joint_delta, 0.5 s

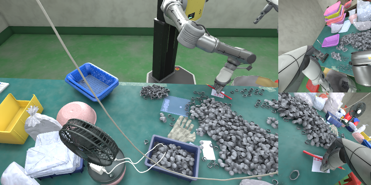R joints 79 53 -92 90 -112 96 -40, 602 -303 772, -1 0 -100, 8 -100 0, 0, tips 19 44 122, 19 59 123, 7 48 68, -11 47 60. L joints 108 30 -65 79 -107 93 -110, 621 -91 1121, 0 0 -100, -100 0 0, 104, tips 9 10 133, 25 -112 135, 6 -113 135, -11 -113 131. Torso joints 622. Camera 857 -1126 1559, -53 42 -73, 65 76 -3

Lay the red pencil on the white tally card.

R488490497492488487509500t500508497i501493497m500500500r500500500
